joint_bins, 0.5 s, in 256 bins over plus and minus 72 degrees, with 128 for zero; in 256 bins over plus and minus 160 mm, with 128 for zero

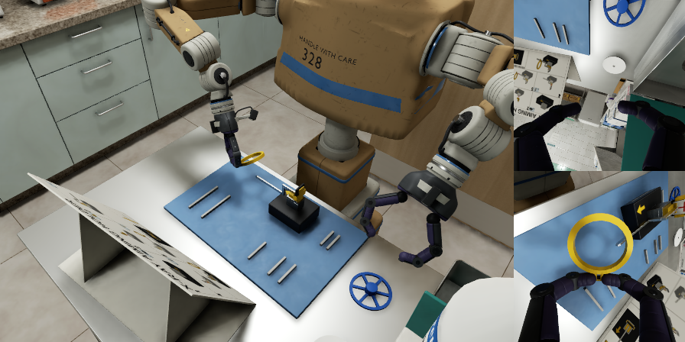R joints 92 38 -107 126 -44 -18 109, 352 -94 72, 22 49 -84, 44 72 54, 6, tips 0 -13 130, 0 10 130. L joints 120 74 -104 133 -66 -15 70, 436 347 219, 66 -14 -74, -11 95 -28, 49, tips 0 33 130, 0 -33 130. Torso joints 519. Base. Camera 864 452 768, -53 -49 -69, -68 74 0

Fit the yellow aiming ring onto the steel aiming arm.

101 149 136 117 161 157 134 0 128 130 127 128 125 126 128 128 128 128 128 128 128 99 128 128 128 128 128 128 128 128 128 128
